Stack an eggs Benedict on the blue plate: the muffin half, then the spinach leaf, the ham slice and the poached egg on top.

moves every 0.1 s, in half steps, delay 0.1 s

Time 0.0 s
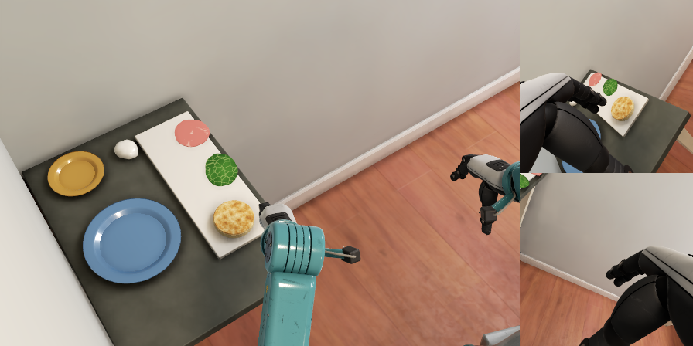C554 R593727395500600500476500597096t515488623i521606624m504606625e669687393 L506721367500600500524500403096t515512623i521394624m504394625e506715285

hold
B501499502
B505497508
B509495516
B514492525
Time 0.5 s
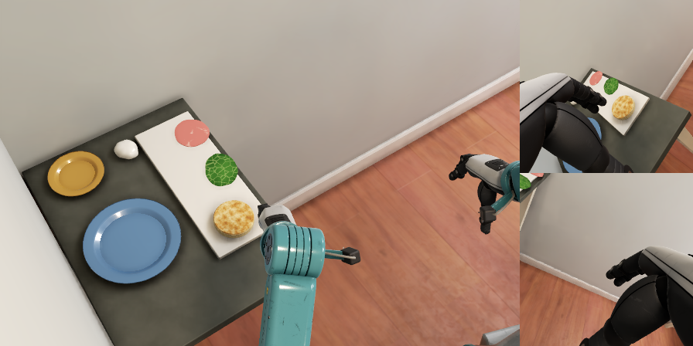C554 R592726395500600500474500597096t515488623i521606624m504606625e668687394 L505721366500600500526500403096t515512623i521394624m504394625e507715285

B519489533
B524487540
B527485547
B531483553
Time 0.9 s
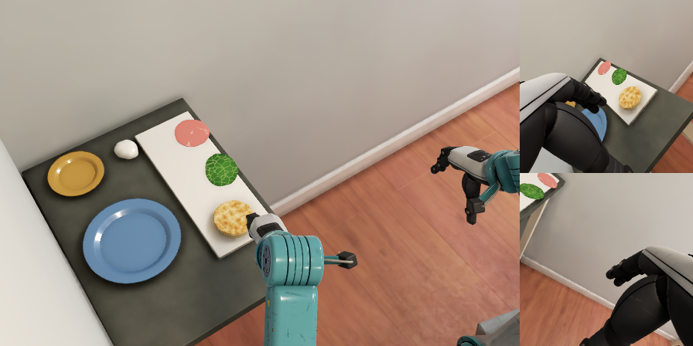C554 R584727400500600500464500593096t515488623i521606624m504606625e661687406 L502721362500600500536500407096t515512623i521394624m504394625e511715281

B535481559
B538480565
B540479570
B543478573
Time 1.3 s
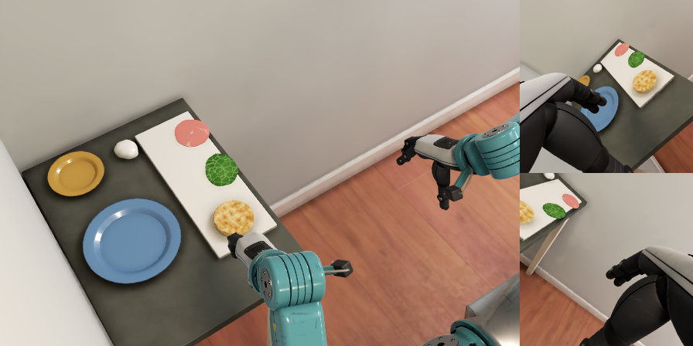C554 R571727407500600500447500585096t515488623i521606624m504606625e646687425 L497721353500600500553500415096t515512623i521394624m504394625e521716276

B545477576
B547477579
B547476580
B548476581
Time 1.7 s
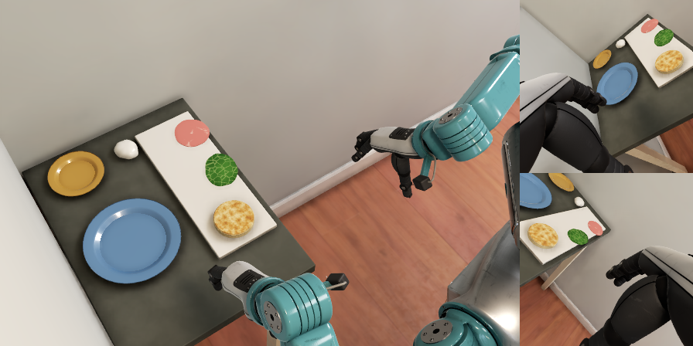C554 R552727410500600500428500570096t515488623i521606624m504606625e621687446 L493721341500600500572500430096t515512623i521394624m504394625e534716272

B548476581
B547476580
B546476578
B544477576
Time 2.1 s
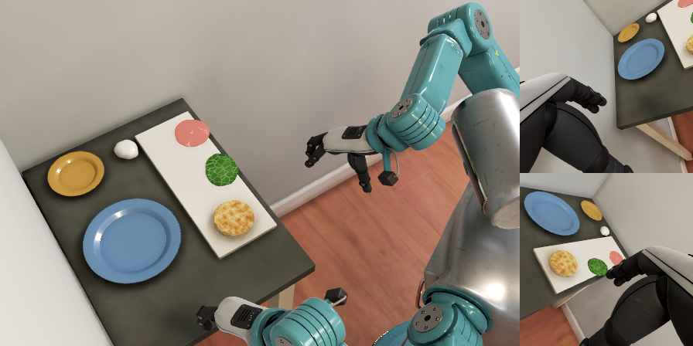C554 R534727410500600500415500552096t515488623i521606624m504606625e590687461 L491721329500600500585500447096t515512623i521394624m504394625e549716271

B542479572
B540480568
B537480563
B534482558
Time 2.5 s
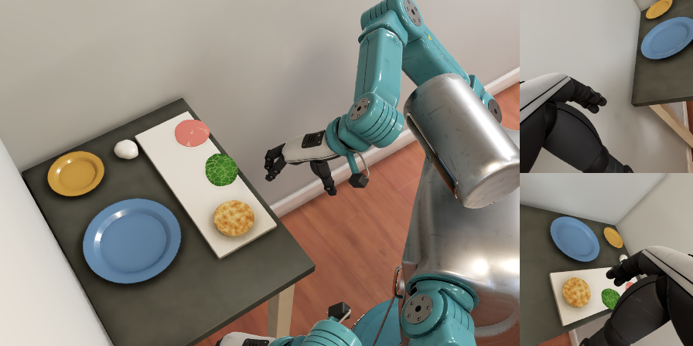C554 R515727404500600500405500530096t515488623i521606624m504606625e559687468 L493721316500600500595500470096t515512623i521394624m504394625e562716273

B530484552
B526486545
B521488538
B517490530
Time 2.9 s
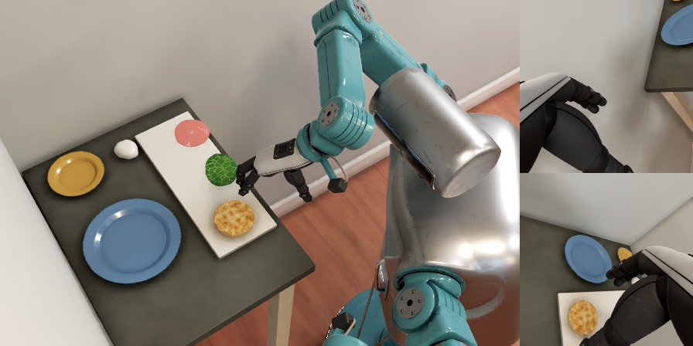C554 R504727399500600500401500515096t515488623i521606624m504606625e537687468 L496721308500600500599500485096t515512623i521394624m504394625e571715276

B513492522
B509495515
hold
hold
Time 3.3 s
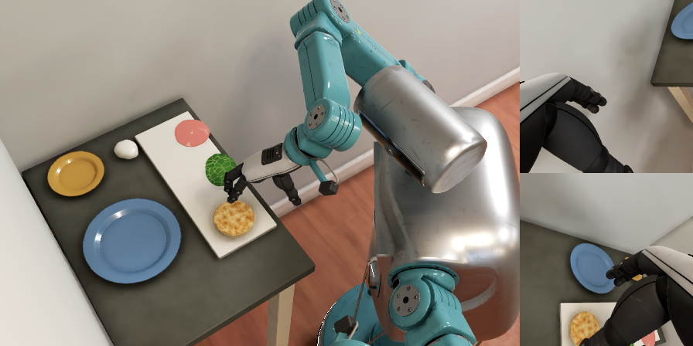C554 R499727396500600500400500509096t515488623i521606624m504606625e527687467 L497721305500600500600500491096t515512623i521394624m504394625e575715279

hold
hold
hold
hold
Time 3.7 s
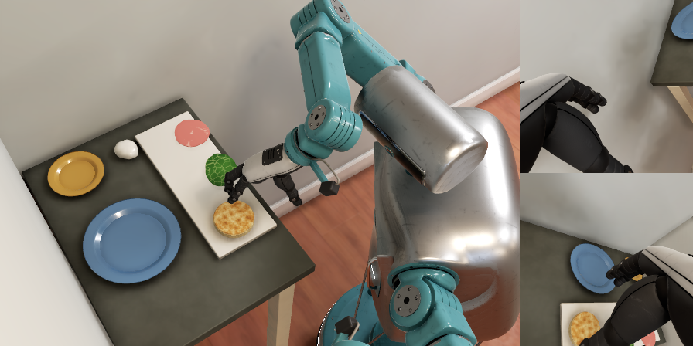C554 R500727396500600500400500509096t515488623i521606624m504606625e526687467 L498721305500600500600500491096t515512623i521394624m504394625e575715279

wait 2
Ri498500500m500487500
Ri496500500m500461491
Ri495500500m501444468
Rm502454454
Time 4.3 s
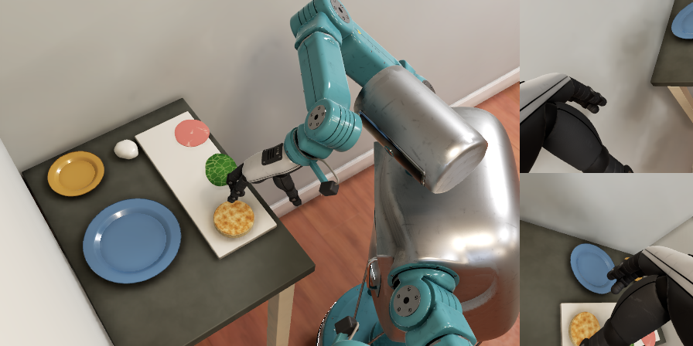C554 R500727396500600500400500509089t515488623i518605624m504579621e526687467 L498721305500600500600500491096t515512623i521394624m504394625e575715279

Ri498500500m502477460
hold
hold
hold
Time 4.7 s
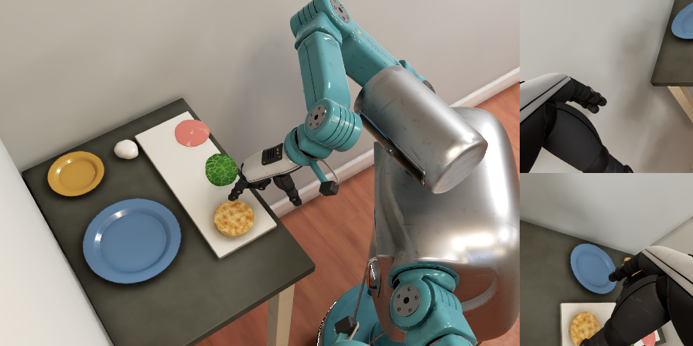C554 R500727396500600500400500509072t515488623i516605624m506544576e526687467 L498721305500600500600500491096t515512623i521394624m504394625e575715279

R496512509500496500500m500500499
R491528520500492500500
R484550534500484500500
R479566545500478500500
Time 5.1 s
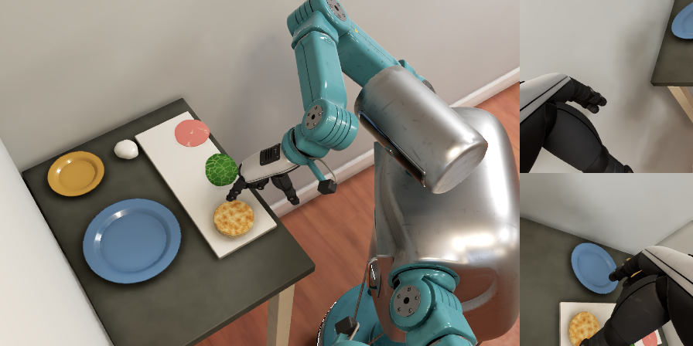C554 R498731399500600500400500505072t515488623i516605624m506544575e525688470 L498721305500600500600500491096t515512623i521394624m504394625e575715279

R476578555500476500500
R475586559500474500500
R474588561500472500500
R472586560500472500500
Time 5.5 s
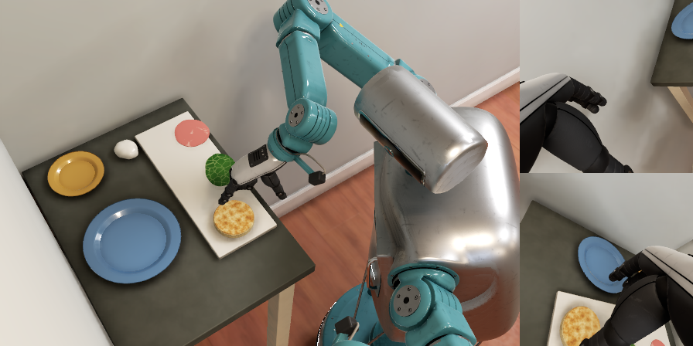C554 R494745409500600500401500489072t515488623i516605624m506544574e519698486 L498721305500600500600500491096t515512623i521394624m504394625e575715279

R474580556500474500500
R479574550500476500500e504554568
R484558539500482500500
R487540527500488500500
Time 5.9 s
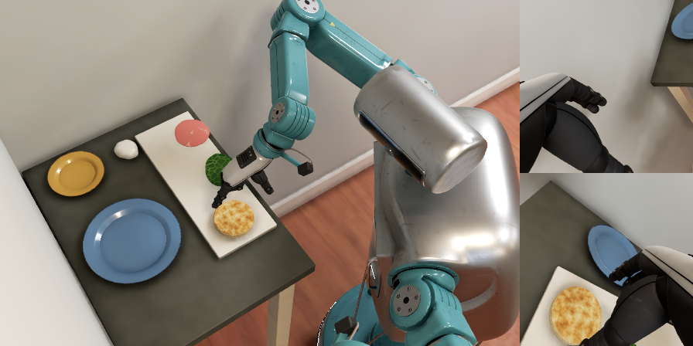C554 R488764422499600500405499468072t515488623i516605624m506544574e518711502 L498721305500600500600500491096t515512623i521394624m504394625e575715279

R493520515500494500500
R497506505
hold
hold
R493512492
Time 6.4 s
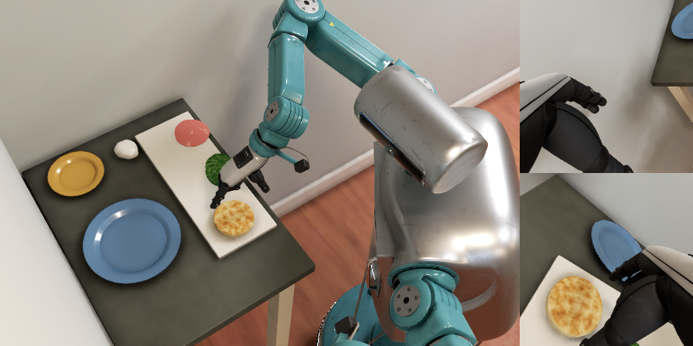C554 R487767424499600500407499464072t515488623i516605624m506544574e518716507 L498721305500600500600500491096t515512623i521394624m504394625e575715279

R485526484
R482542478
R482550481
R490550489
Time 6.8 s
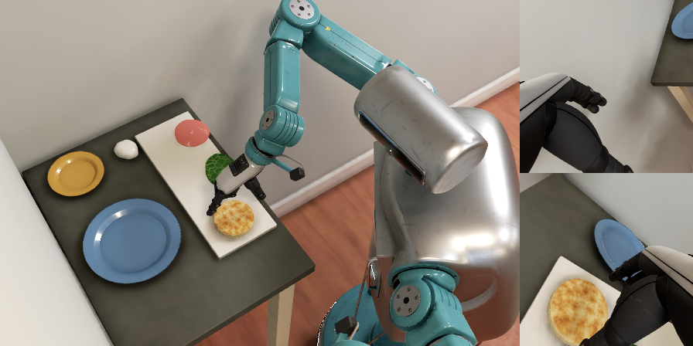C554 R484772422500600500407500465072t515488623i516605624m506544574e516718504 L498721305500600500600500491096t515512623i521394624m504394625e575715279

R496542494
R499532497
R498522499
R500510500
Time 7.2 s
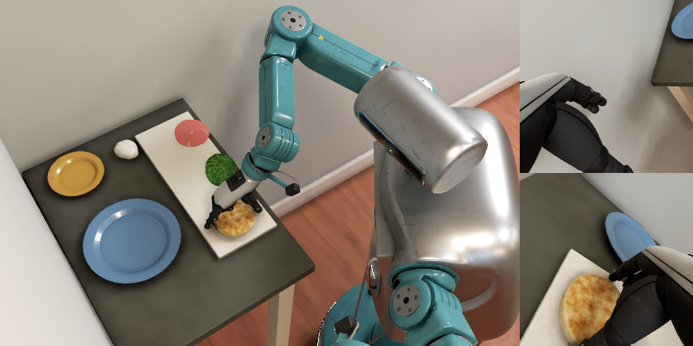C554 R483781420500600500407499465072t515488623i516605624m506544574e513723502 L498721305500600500600500491096t515512623i521394624m504394625e575715279

hold
hold
R500498500t500505502i499495502
R500494500t500511502i499489502
Rt500512501i500489501
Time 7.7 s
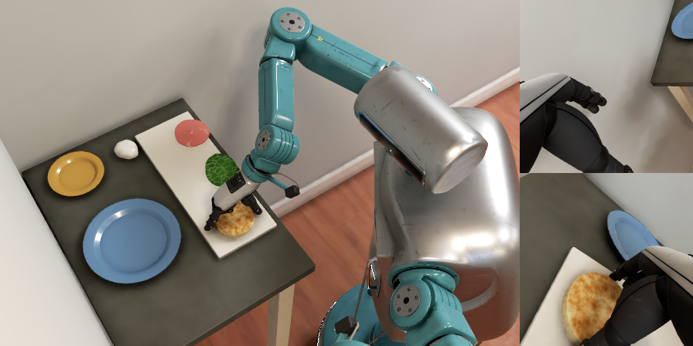C554 R483782420500600500407500465071t515488623i515605624m506544574e513724502 L498721305500600500600500491096t515512623i521394624m504394625e575715279

Rt500512500i500488498
R499498502i500489492
Rt500505499i500488486
Rt500503498i500495493
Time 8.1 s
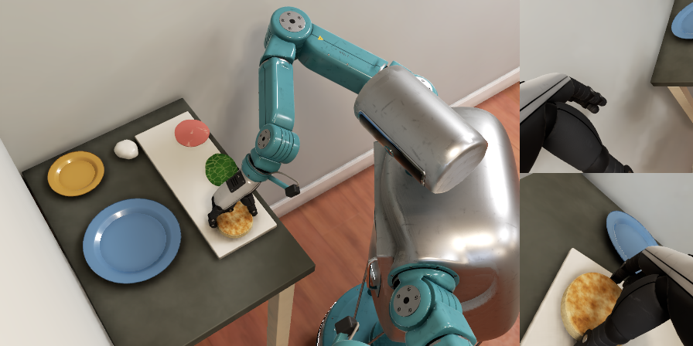C554 R483782420500600500407500465050t515501626i515589623m506544574e513724502 L498721305500600500600500491096t515512623i521394624m504394625e575715279

Rt500507493i500496493
Rt500511486i500498497
Rt501509495i501497499m500500499
Rt500502502i501495497m500500497
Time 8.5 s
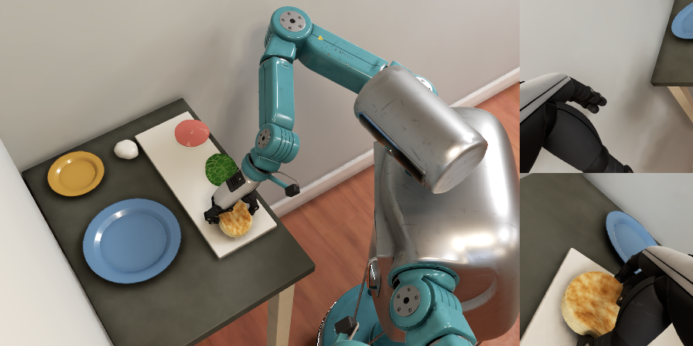C554 R483782420499600500407499465039t515508619i515582612m506544574e513724502 L498721305500600500600500491096t515512623i521394624m504394625e575715279

Rt500500504i501494496
R500496500m500500497
R500490500i500498498m500500497
R500478500t500501499m500500497
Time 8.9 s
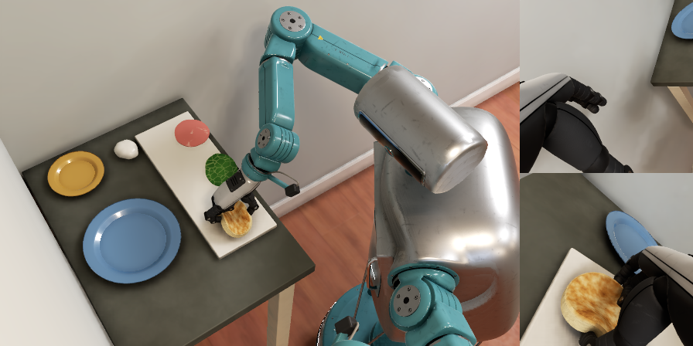C554 R483781420499600500407499464035t516510619i516577608m506544571e513723502 L498721305500600500600500491096t515512623i521394624m504394625e575715279

R498464499t499502496i500498499
R488446497i500499499m500499500
R477438493t500501497m500500501
R448450489m500500502e500476482
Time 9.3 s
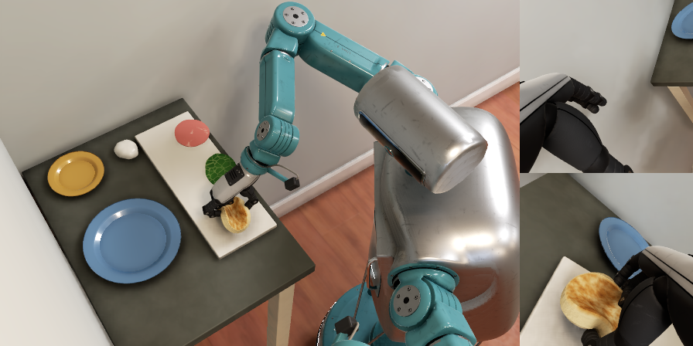C554 R482774420499600500406499465033t515511616i516576607m506544569e514720502 L498721305500600500600500491096t515512623i521394624m504394625e575715279

R420472483500498500500m500500502
R402494479t500500499m500500502
R396506476i500499500m500500502
R394512477
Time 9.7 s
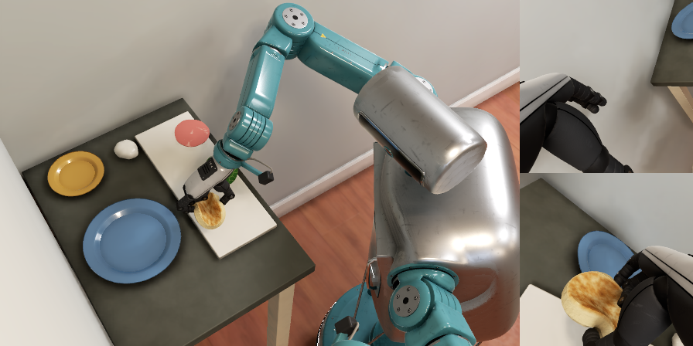C554 R467767416500600500407500464034t515511615i516576607m506543571e512718496 L498721305500600500600500491096t515512623i521394624m504394625e575715279

R392514476
R396516478t500501499m500500501
R405514478499498502500
R420510483
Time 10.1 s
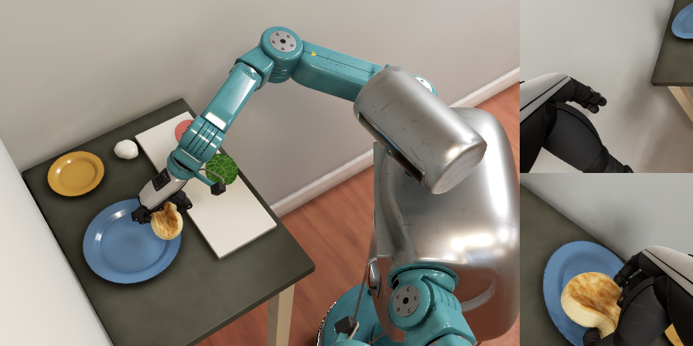C554 R445770412501600500407500464034t515511614i516576607m506543572e506724483 L498721305500600500600500491096t515512623i521394624m504394625e575715279

R436508486i500499500
R454506490
R468506492501500503500
R484502497
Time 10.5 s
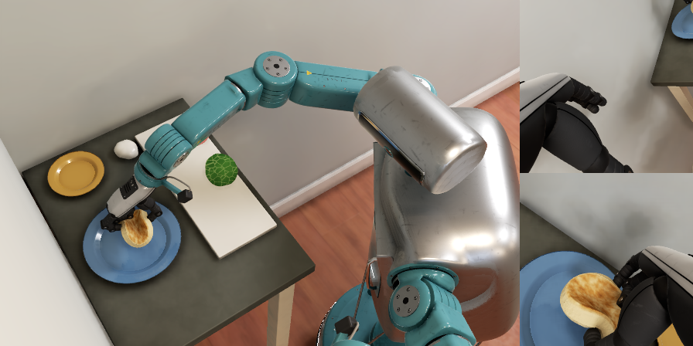C554 R431771408500600499407500463033t515511613i516576607m506543573e504728471 L498721305500600500600500491096t515512623i521394624m504394625e575715279

hold
hold
hold
R500512500
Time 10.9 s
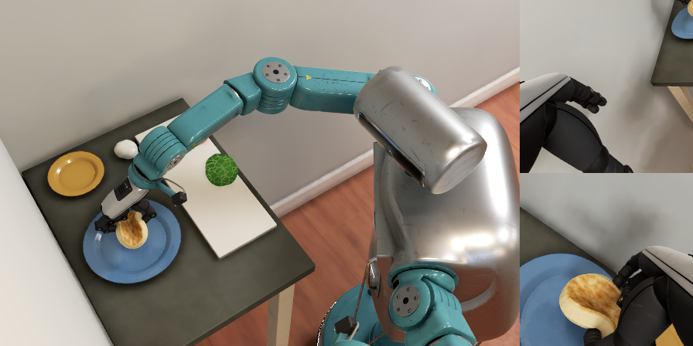C554 R429772408499600500407499463033t515511613i516575607m506543573e504729468 L498721305500600500600500491096t515512623i521394624m504394625e575715279

R500526500
R500536500
R498536499t500501499
R500532500
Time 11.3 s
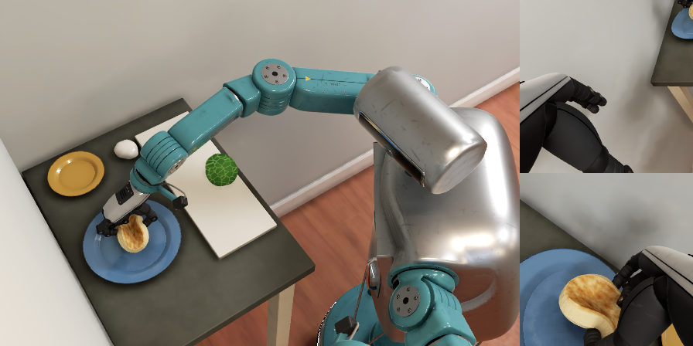C554 R429775408499600500407499463033t515511613i516575607m506543573e504731469 L498721305500600500600500491096t515512623i521394624m504394625e575715279

R501526498i500499500
R500520500
R500514500
R500508500
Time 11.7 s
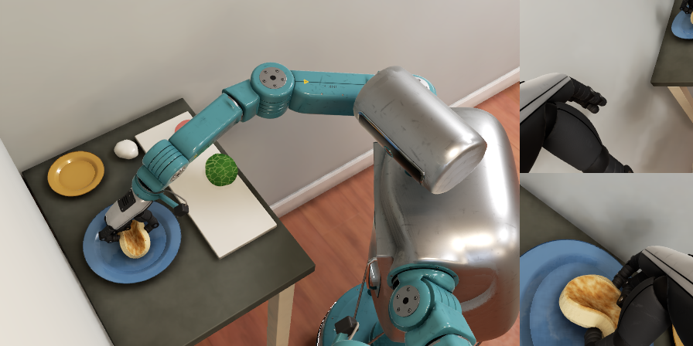C554 R429781408499600500407499463032t515512612i516575607m506543573e503734469 L498721305500600500600500491096t515512623i521394624m504394625e575715279

hold
hold
hold
Ri500500502
Rt501496505i499506510m500500501
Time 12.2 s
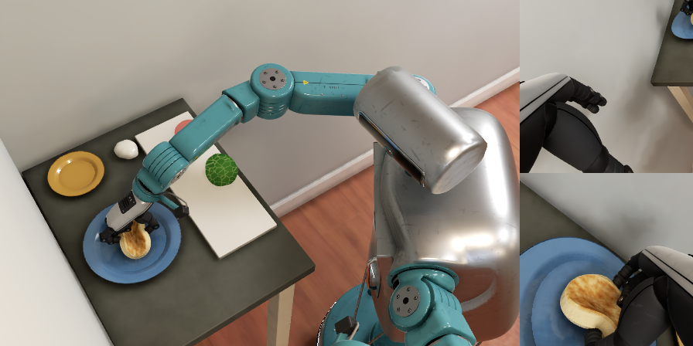C554 R429783408499600500407499463032t515512612i516575608m506543573e503734469 L498721305500600500600500491096t515512623i521394624m504394625e575715279

Rt503487511i498518516
Rt500481510i499525513m500500501
Rt497482505m500500501
Rt501488501
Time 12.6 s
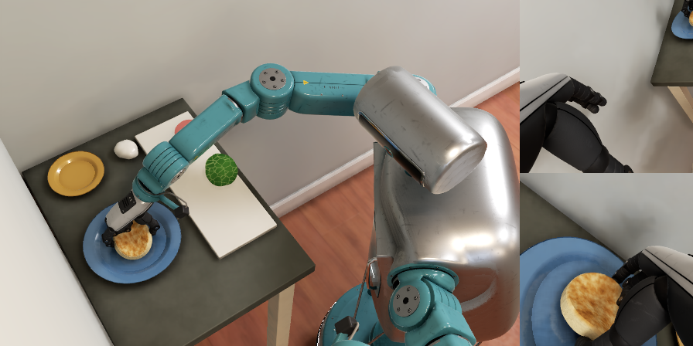C554 R429783408499600500407499463054t517500622i514594624m506543574e503734469 L498721305500600500600500491096t515512623i521394624m504394625e575715279

Rt501494500i501502500
Rt501498500i501503500
Rt499500500i501503499
hold
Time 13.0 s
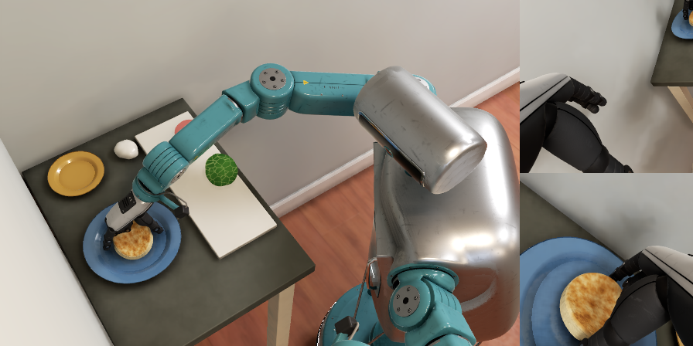C554 R429783408499600500407499463071t516487623i515604624m506543574e503734469 L498721305500600500600500491096t515512623i521394624m504394625e575715279

R500494500t499504501i499491501
R500472500t499509502i499486502
R500450500t500511501i500483501
R500438500t500513500i500486500
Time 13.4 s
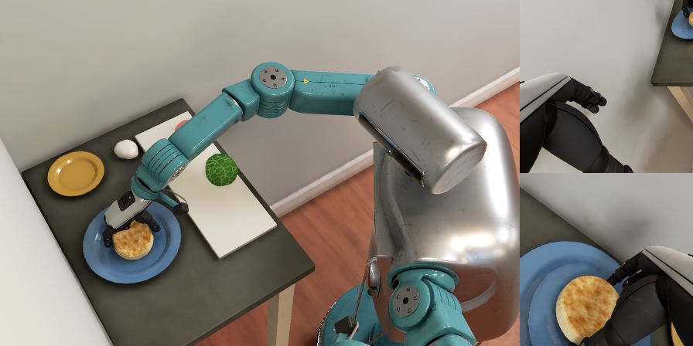C554 R429779408499600500407499463060t515494625i515594625m506543574e503733469 L498721305500600500600500491096t515512623i521394624m504394625e575715279

R506442507499498502500t500510500i500488500
R529462529497496505500t500511500i500487500
R551482552496494509500t500512500i500487500
R566492571495492511500t500511500i500488500
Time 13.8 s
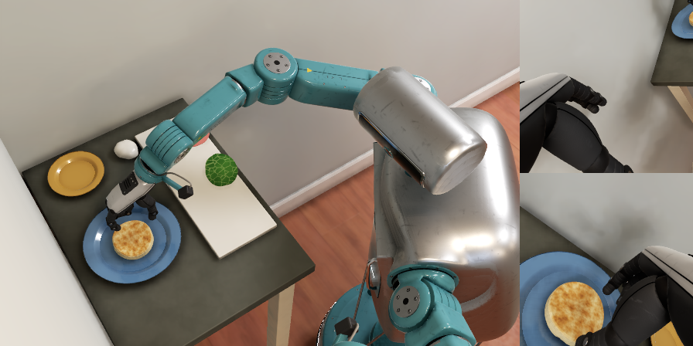C554 R433769412496600499408496461038t515507625i515577625m506543574e504728474 L498722305500600500600500491096t515512623i521394624m504394625e575715279

R576494578495492511500t500510500i500489500
R580494579493492510500t500509500i500495500
R580496579493490510500t500510500i500496500e560498618
R580498579493490510500t500511500
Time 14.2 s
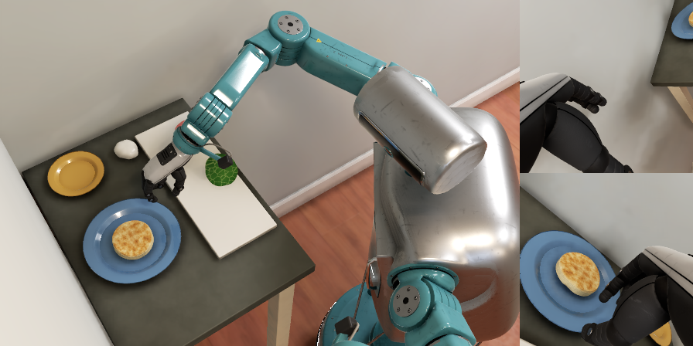C554 R446768425489599495411487457021t515519625i515566625m506543574e512726501 L498721305500600500600500491096t515512623i521394624m504394625e575716279

R580500579492490512500t500503499i501494499
R577504580492490512500i500499500
R577504580493490510500t500502500i500499500
R578504578493490510500t501510498i501493498m500500498
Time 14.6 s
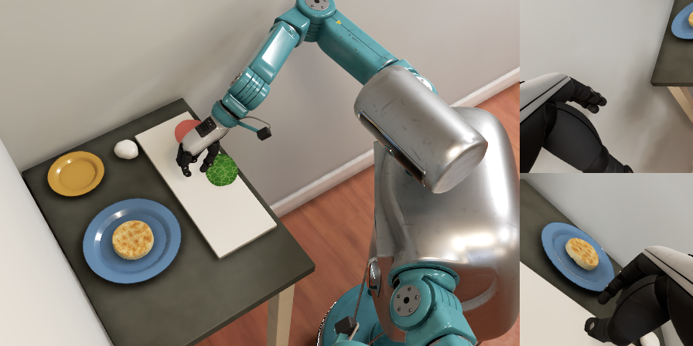C554 R464768444479597488416476451013t515525624i516563625m506543574e528728523 L498721305500600500600500491096t515512623i521394624m504394625e575715279

R576504578493490510500t501518496i502486495m500500497
R571506575493492510500t499501500i499503500m500500501
R564504565494492508500t499495502m500500502
R550504550495494506500i498510503
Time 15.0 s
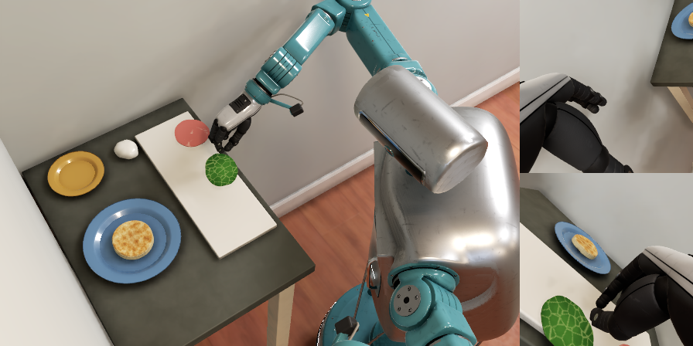C554 R477768458473594482421467448000t516538622i517554622m506543572e551735539 L498721305500600500600500491096t515512623i521394624m504394625e575715279

R531502532
R515502516499498502500
hold
hold
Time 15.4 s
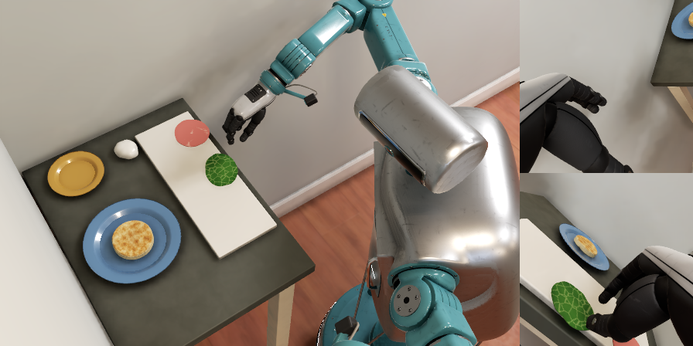C554 R485768465470593479424463446009t515530625i515564625m506544575e565738543 L498721305500600500600500491096t515512623i521394624m504394625e575715279

R493512490
R489524482
R487538476
R488546479
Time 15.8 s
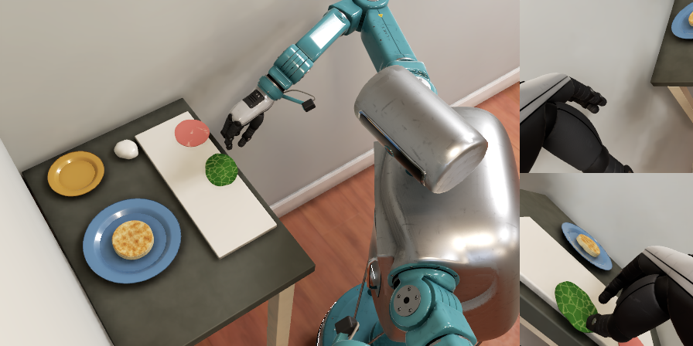C554 R484772463470593479424463446009t515530625i515564625m506544575e563738543 L498721305500600500600500491096t515512623i521394624m504394625e575715279

R492548485
R497540492e488506497
R499530497
R500520500500500500500
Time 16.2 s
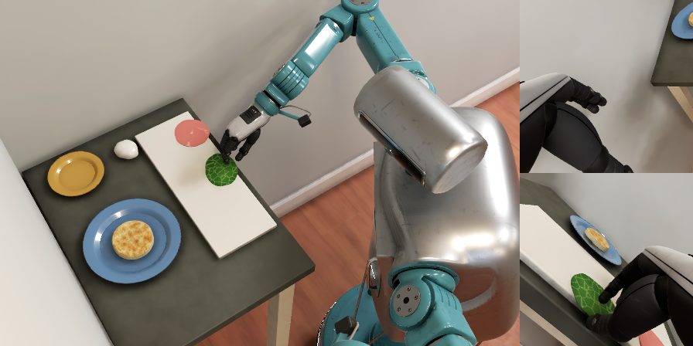C554 R482781460470593479424463446009t515530625i515564625m506544575e558741542 L498721305500600500600500491096t515512623i521394624m504394625e575715279

R500512500
hold
R500500500
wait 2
R498498499t500507500i500495500
hold
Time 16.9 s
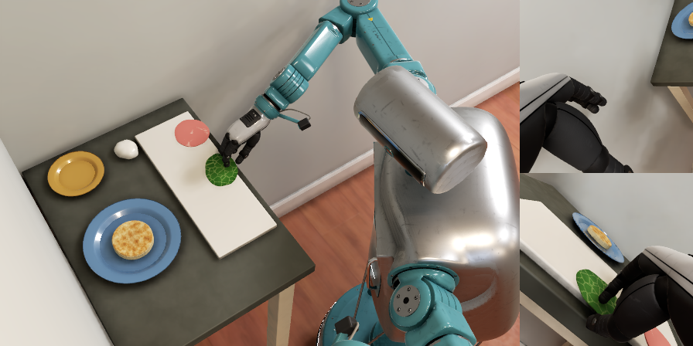C554 R482783460470593479424463446009t515530625i515564625m506544575e558741542 L498721305500600500600500491096t515512623i521394624m504394625e575715279

R496498498i501495500
R496498498t500506500i501495500
R496498498t500505500i501495500
R497498496t500505500i500495500
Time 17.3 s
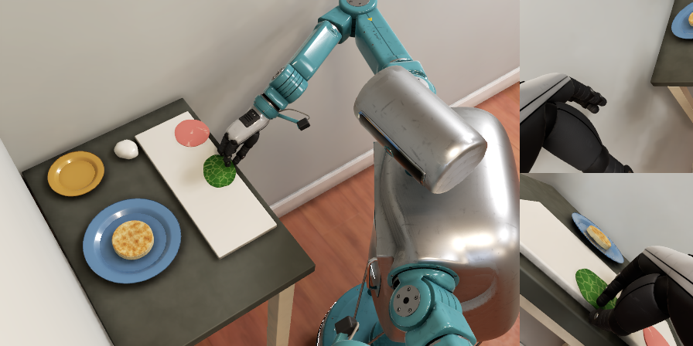C554 R482783459470593479424463446000t515537625i516558626m506544575e557741542 L498721305500600500600500491096t515512623i521394624m504394625e575715279

Rt500506500i500495500
Rt500506500i501494500
Rt500506499i501493498
R499500502i501495499
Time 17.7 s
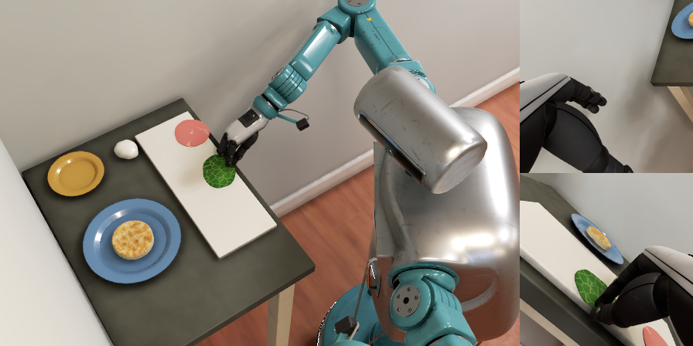C554 R481782459470593479424463446000t515540625i516555626m506544575e556741541 L498721305500600500600500491096t515512623i521394624m504394625e575715279

R500494500t501510497i502490497m500500498
R500484500m500500497
R498472499i501491497m500500497
R495462497501500498500m500500497
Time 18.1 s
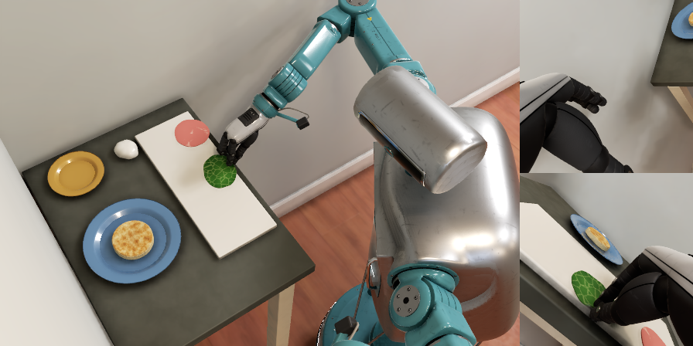C554 R481781459470593479424463446000t515540626i517553626m506544573e557740541 L498721305500600500600500491096t515512623i521394624m504394625e575715279

R492444494m500500497
R487428490501500498500m500500497
R481420484503500499500m500500497
R470426475504500497500t502511497e456456480
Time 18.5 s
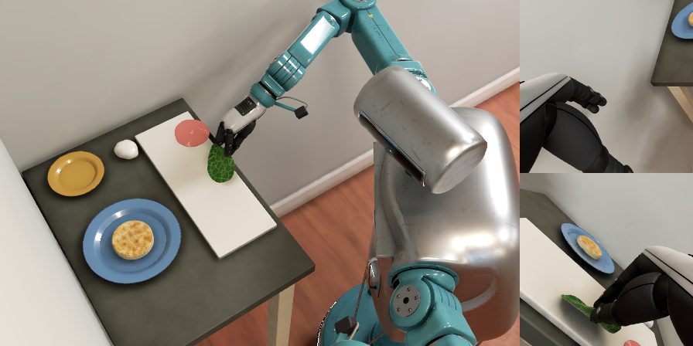C554 R480769458471593479424464446000t513540626i517551625m506544569e554736540 L498721305500600500600500491096t515512623i521394624m504394625e575715279

R452446456
R434466438501502498500
R424484427501504498500
R421492423
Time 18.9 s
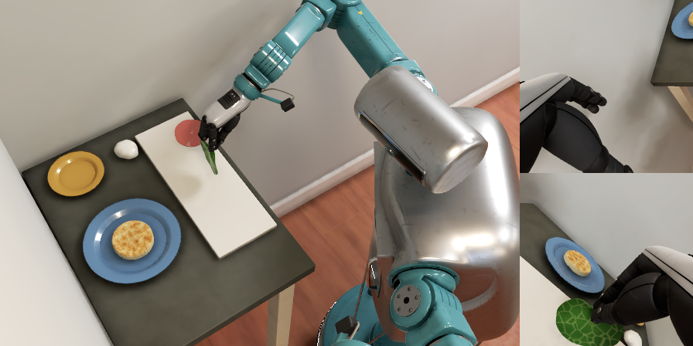C554 R470758450473594481423467446000t513540626i517550625m506544567e541728533 L498721305500600500600500491096t515512623i521394624m504394625e575715279

R421498423500502500500
R420500425500504500500
R420500425e434488419
R421502423
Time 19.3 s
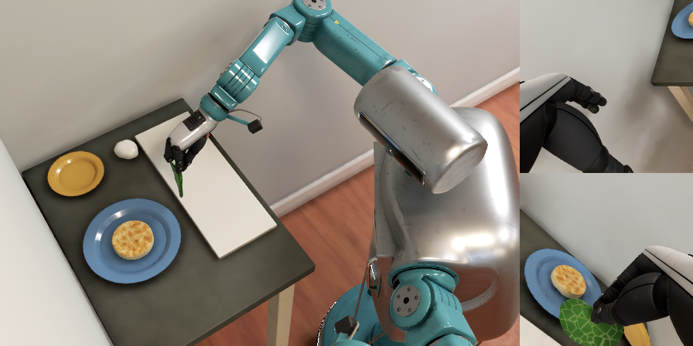C554 R456756435474595482422468447000t513540626i517550625m506544567e523725518 L498721305500600500600500491096t515512623i521394624m504394625e575715279

R421506423501502503500
R420510425500504500500
R425512430500504500500
R431512435
